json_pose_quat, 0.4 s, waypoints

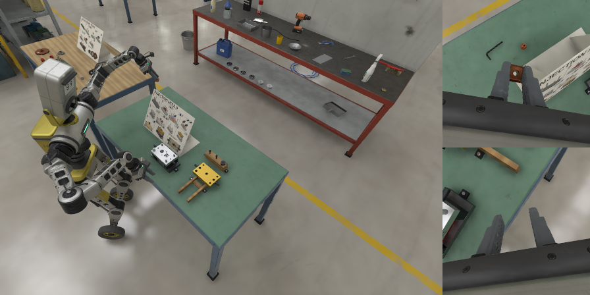R 459 -200 1010, 50 0 -87, 0 -100 0, 38. L 414 507 1180, 56 0 -83, -1 -100 -1, 18. Base. Camera 736 -887 2108, 8 63 -77, 100 -5 7
{"right": {"position": [0.459, -0.200, 1.010], "rotation": [0.000, 0.966, 0.000, 0.259], "gripper": 0.038}, "left": {"position": [0.414, 0.507, 1.180], "rotation": [0.002, -0.956, 0.004, -0.293], "gripper": 0.018}, "base": [0.000, 0.000, 0.000]}

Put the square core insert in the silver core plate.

{"left": {"position": [0.443, 0.361, 1.173], "rotation": [-0.031, -0.950, 0.108, -0.293], "gripper": 0.000}}
